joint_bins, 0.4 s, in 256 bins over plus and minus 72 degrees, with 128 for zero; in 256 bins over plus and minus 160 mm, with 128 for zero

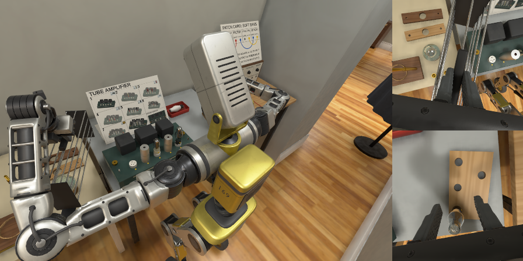R joints 58 81 -56 103 -98 84 21, 424 -431 166, 18 0 -98, -1 -100 0, 55. L joints 94 87 -56 107 -75 101 -4, 377 402 376, 37 -20 -91, -47 -88 0, 16. Torso joints 386. Base. Camera -209 418 885, 50 -54 -68, -65 -75 12

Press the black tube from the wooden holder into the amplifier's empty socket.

129 129 129 131 129 131 120 128 128 128 128 128 128 128 128 1 128 128 128 128
